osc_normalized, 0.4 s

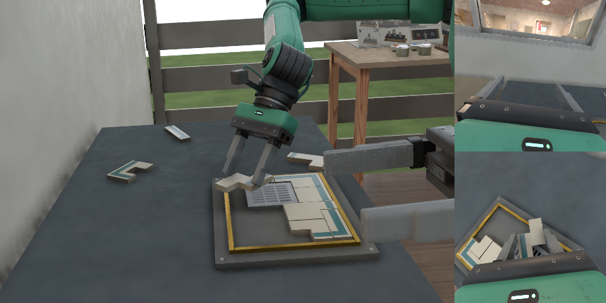R 549 28 72, 41 45 -80, 74 -68 0, 58. L 460 475 256, 100 4 -7, 4 -100 -7, 110. Base. Camera 539 797 414, 4 -93 -36, -100 -3 -5

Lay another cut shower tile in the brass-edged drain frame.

[-0.136, 0.274, -0.020, -0.007, 0.004, -0.441, 0.15, 0.000, 0.002, -0.001, 0.000, 0.000, 0.000, -1.00, 0.000, 0.000, 0.000]
